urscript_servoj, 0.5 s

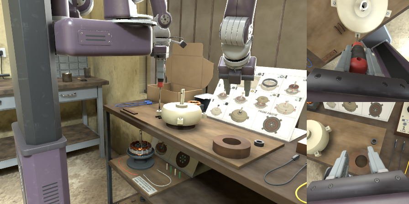R joints 40 34 37 115 120 43 -9, 388 -293 221, 58 28 -76, 45 -89 2, 46. L joints -23 20 42 101 0 17 157, 357 61 231, -1 0 -100, -73 -69 0, 32. Torso joints 890. Base. Camera -242 -705 352, 57 78 -24, 81 -59 1
servoj([0.7021, 0.5900, 0.6444, 2.0085, 2.0936, 0.7531, -0.1613]) # right
rq_move(130) # right
servoj([-0.4060, 0.3570, 0.7343, 1.7590, 0.0015, 0.2985, 2.7344]) # left
rq_move(169) # left
set_torso([0.890])
set_base([0.000, 0.000, 0.0000])

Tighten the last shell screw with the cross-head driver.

servoj([0.7003, 0.5907, 0.6430, 2.0076, 2.0936, 0.7519, -0.1587]) # right
servoj([-0.4141, 0.3598, 0.7397, 1.7625, -0.0237, 0.2891, 1.7071]) # left
rq_move(194) # left
set_base([0.000, 0.000, -0.0003])
